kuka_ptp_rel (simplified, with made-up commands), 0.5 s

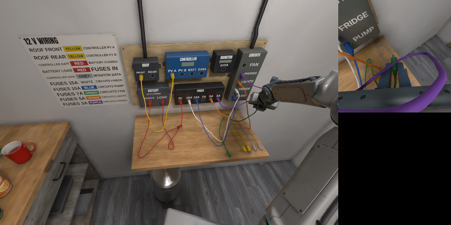R joints 35 33 33 98 -49 22 39, 701 -120 1059, 58 -10 -80, -18 -98 0, 13. Torso joints 560. Base. Head 15 43. Camera 4 171 1577, 71 18 -68, 25 -97 0

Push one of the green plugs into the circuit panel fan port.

PTP_REL {A1 13.46, A2 -0.60, A3 22.25, A4 -8.74, A5 13.71, A6 13.38, A7 -27.63}
GRIP(6.5)
